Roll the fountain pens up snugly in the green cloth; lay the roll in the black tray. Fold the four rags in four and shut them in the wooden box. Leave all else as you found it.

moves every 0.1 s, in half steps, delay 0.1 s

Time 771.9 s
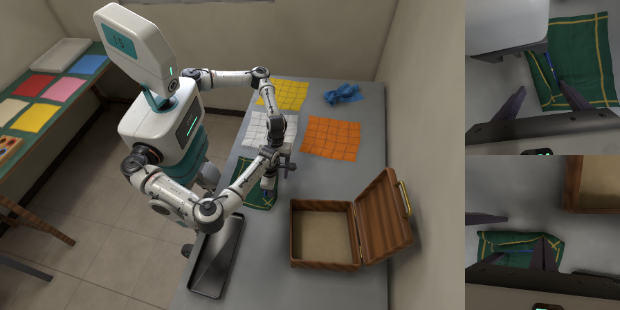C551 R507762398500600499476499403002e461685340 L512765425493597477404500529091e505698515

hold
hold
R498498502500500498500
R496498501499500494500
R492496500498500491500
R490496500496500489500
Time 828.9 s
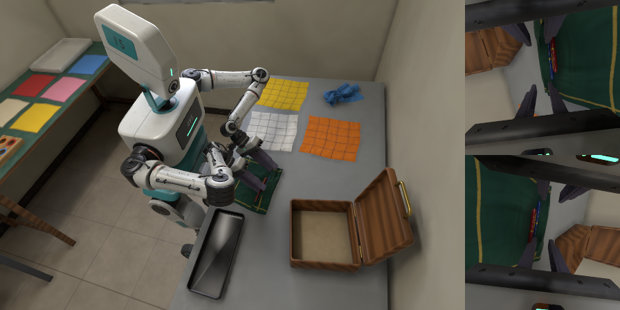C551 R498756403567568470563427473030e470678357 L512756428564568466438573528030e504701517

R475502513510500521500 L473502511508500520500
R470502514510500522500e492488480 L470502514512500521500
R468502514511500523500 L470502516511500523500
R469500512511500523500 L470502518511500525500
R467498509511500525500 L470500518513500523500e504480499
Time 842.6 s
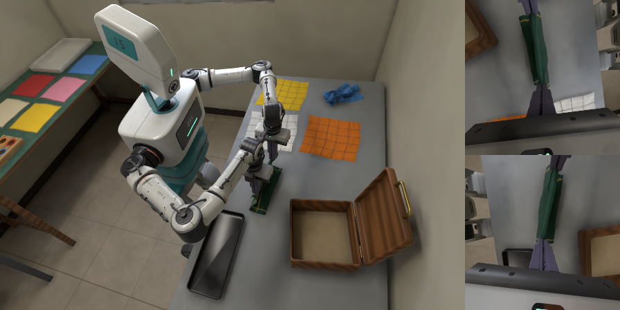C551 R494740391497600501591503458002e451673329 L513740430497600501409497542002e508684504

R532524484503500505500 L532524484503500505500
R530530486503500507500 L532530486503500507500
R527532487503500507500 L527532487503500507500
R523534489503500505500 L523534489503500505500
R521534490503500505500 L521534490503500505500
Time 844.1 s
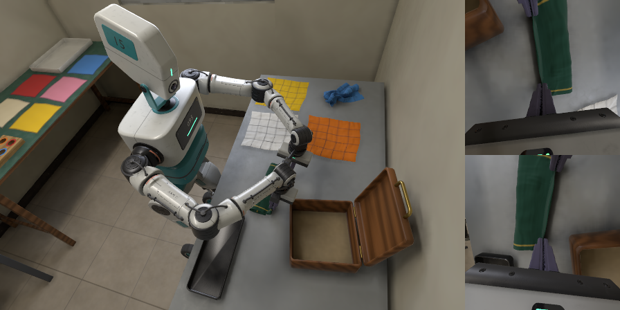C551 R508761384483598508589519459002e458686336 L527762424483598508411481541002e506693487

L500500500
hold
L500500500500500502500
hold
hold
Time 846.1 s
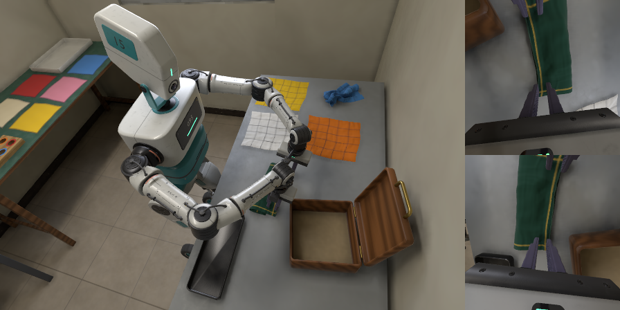C551 R508761384485599507590516459020e457684336 L527761424485599507411483541020e507692488

R514504493493500484500 L522504490493500486500
R514504493493500486500 L521504488493500486500
R513502495494500489500 L519502490494500489500
R511500496496500491500 L514500493496500491500
R505494497 L507496497
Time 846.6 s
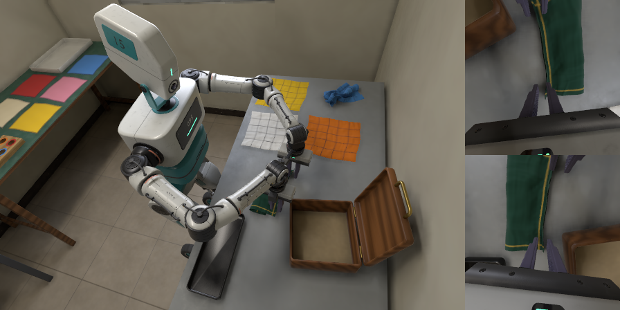C551 R511762383498600501591502458023e456683334 L533762421497600501409497542020e507692491

R500488500 L500488500498500498504
R498480502 L495480503
R493476503500500500506 L491474504500500500508
R491474504 L489472506
R489474506500500500522 L484474507500500500516
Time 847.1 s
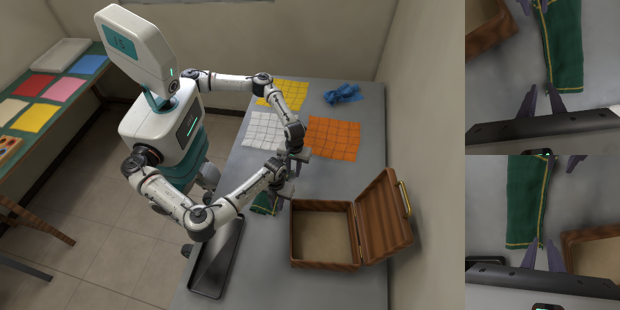C551 R511758383500600500591500458023e455682333 L532758422500600500409500542028e507690492

R485474505 L481476510
R481478504500500500538 L481478512500500500516
R476482505 L479480514
R474482507500500500515 L476482517502500502516
R470482508e488484489 L473484521
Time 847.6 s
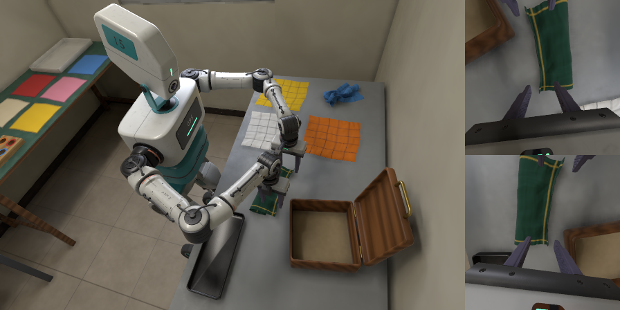C551 R507751384501600500591499458061e453679331 L527751424501600500409501542060e508688497

R466486507500500502513 L473486523500500500512e501490525
R466490507 L473490523e501490525
R470494506500500500506 L475494519500500500506e500496520
R475498503 L481498514e501500516
R483496503 L487496512
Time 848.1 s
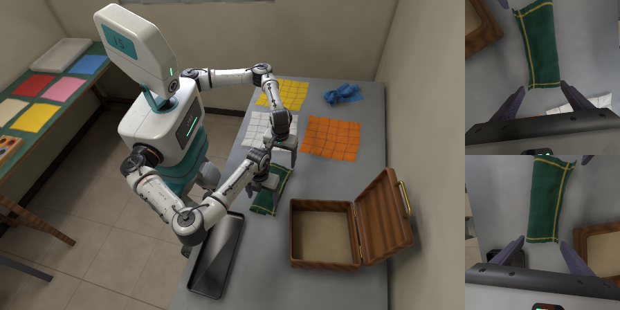C551 R498748386501600500591499458095e450675328 L520748430501600500409501542095e508686504

R489500502
R498498502 L500498502
hold
hold
hold
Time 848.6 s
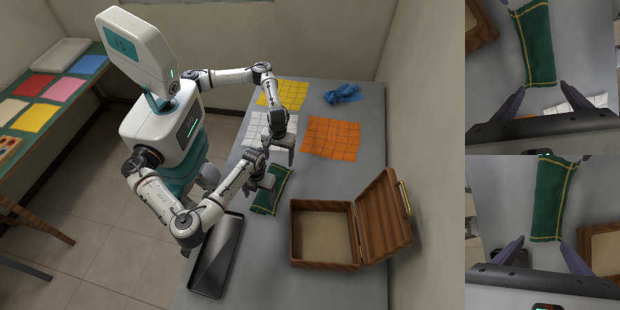C551 R495748386501600500591499458095e449676327 L518747431500600500409500542095e508686506

hold
R498506502500500500497 L496506501
R498514502500500500495 L492514500500500500496
R496522501 L489522502
R494530501500500500497 L489528502500500500494
R494534501 L489532502
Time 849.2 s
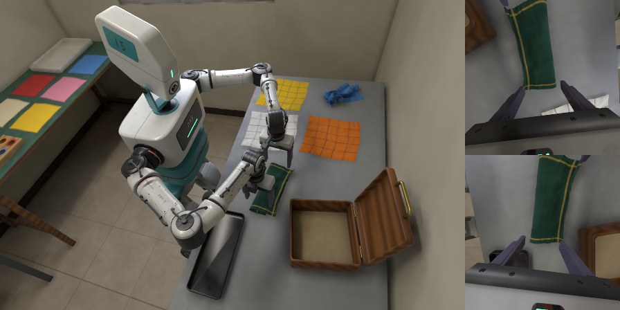C551 R495751386501600500591499458087e449678327 L516751432500600500409500542095e508687506

R494534501 L492534500
R496534499 L494536501
R500536500 L498536500
R500536500 L500536500
R500532500 L500532500
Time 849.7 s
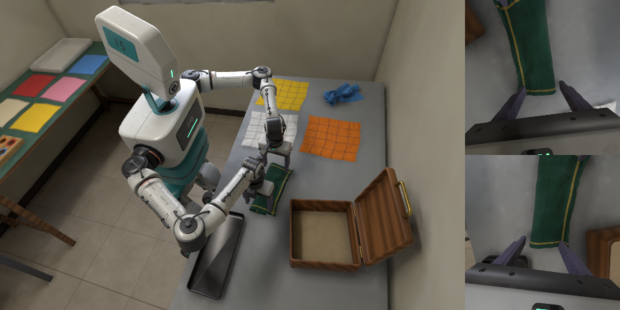C551 R494761386501600500591499458087e449683327 L515761432500600500409500542089e507692507

R500524500 L500524500
R500516500 L500518500
R500508500 L500510500
hold
hold
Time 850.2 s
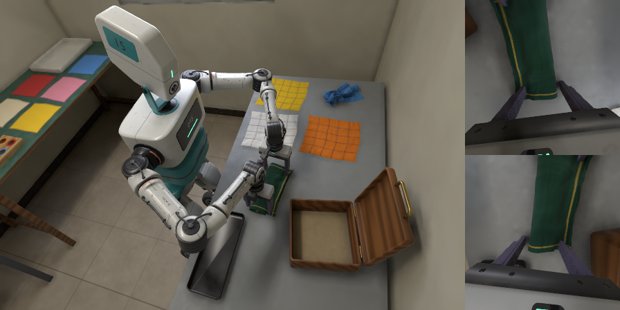C551 R494766386501600500591499458087e449686327 L515766432500600500409500542089e507695507

R500500500500500500494 L500500500500500500494
hold
hold
R500500500500500500497
L500500500500500500496
hold
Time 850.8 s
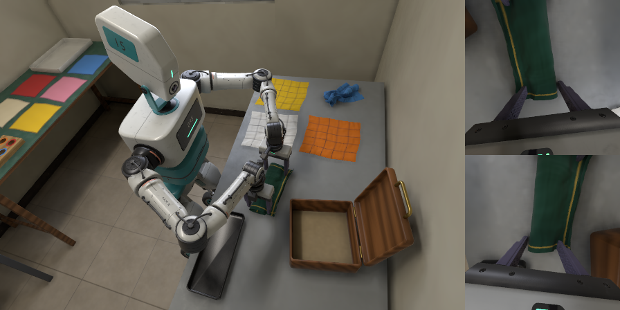C551 R494766386501600500591499458078e449686327 L515766432500600500409500542079e507695507

R500500500500500500494 L500500500500500500494
hold
R500500502500500500497 L500500500500500500497
hold
hold
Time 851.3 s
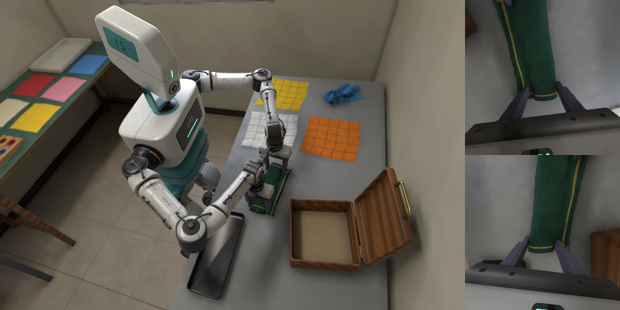C551 R494766386501600500591499458069e449686327 L515766432500600500409500542070e507695507

hold
R500500500500500500494 L500500498500500500494
hold
R502500500500500500497 L500500500500500500497
hold
R500500500
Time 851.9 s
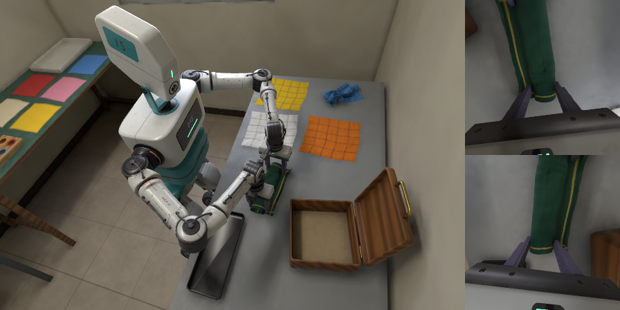C551 R494766386501600500591499458060e450686327 L515766432500600500409500542061e507695506

hold
R500500500500500500494 L498500500500500500494
hold
R500500500500500500497 L500500500500500500497
hold
